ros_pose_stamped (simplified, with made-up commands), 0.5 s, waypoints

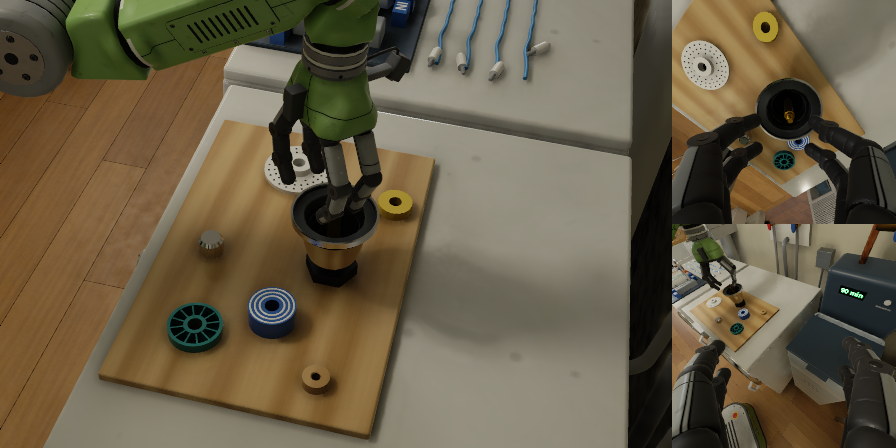R 590 -51 267, 36 70 -61, 85 -52 -10, 126, tips 18 -74 147, 18 74 147, -18 74 147, -18 -74 147. L 581 433 140, -1 -6 -100, 91 -41 1, 51, tips 18 34 146, 18 -33 147, -18 -33 146, -18 33 146. Base. Camera 944 -181 807, -34 61 -71, 85 53 5
right_pose: {position: {x: 0.5900, y: -0.0507, z: 0.2673}, orientation: {x: -0.793, y: -0.422, z: -0.359, w: 0.252}}
right_gripper: {position: 0.1261}
right_thumb: {thumb_x: 0.0184, thumb_y: -0.0738, thumb_z: 0.1467}
right_index: {index_x: 0.0184, index_y: 0.0737, index_z: 0.1467}
right_middle: {middle_x: -0.0184, middle_y: 0.0737, middle_z: 0.1467}
right_ring: {ring_x: -0.0184, ring_y: -0.0737, ring_z: 0.1467}
left_pose: {position: {x: 0.5809, y: 0.4329, z: 0.1397}, orientation: {x: 0.838, y: 0.544, z: -0.021, w: 0.020}}
left_gripper: {position: 0.0512}
left_thumb: {thumb_x: 0.0183, thumb_y: 0.0339, thumb_z: 0.1462}
left_index: {index_x: 0.0184, index_y: -0.0333, index_z: 0.1465}
left_middle: {middle_x: -0.0184, middle_y: -0.0331, middle_z: 0.1464}
left_ring: {ring_x: -0.0184, ring_y: 0.0332, ring_z: 0.1465}
base: {forward: 0.0000, left: 0.0000, turn_left: 0.000}

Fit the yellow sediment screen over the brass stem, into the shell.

right_pose: {position: {x: 0.5904, y: -0.0511, z: 0.2671}, orientation: {x: -0.793, y: -0.422, z: -0.360, w: 0.252}}
left_pose: {position: {x: 0.5711, y: 0.4714, z: 0.1474}, orientation: {x: 0.481, y: 0.875, z: 0.009, w: 0.059}}
left_gripper: {position: 0.0514}
left_thumb: {thumb_x: 0.0183, thumb_y: 0.0340, thumb_z: 0.1462}
left_index: {index_x: 0.0184, index_y: -0.0335, index_z: 0.1465}
left_middle: {middle_x: -0.0184, middle_y: -0.0333, middle_z: 0.1464}
left_ring: {ring_x: -0.0184, ring_y: 0.0333, ring_z: 0.1464}
base: {forward: 0.0002, left: 0.0000, turn_left: 0.000}
